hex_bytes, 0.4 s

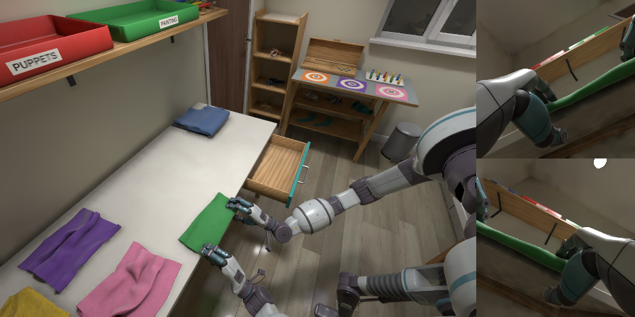R 2 865 579, -94 17 29, -15 -98 9, 55, tips 22 21 153, 30 96 155, 6 97 155. L -84 865 379, -85 17 50, 16 99 -6, 55, tips 22 -21 153, 30 -95 155, 6 -96 155. Base. Camera 1649, 3 68 73, 100 -4 0

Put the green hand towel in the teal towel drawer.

80882B7C48008008009E38018258008007DF8028008148078017D07CB800800800A2C8017DE8028008278057FF82280B800800800
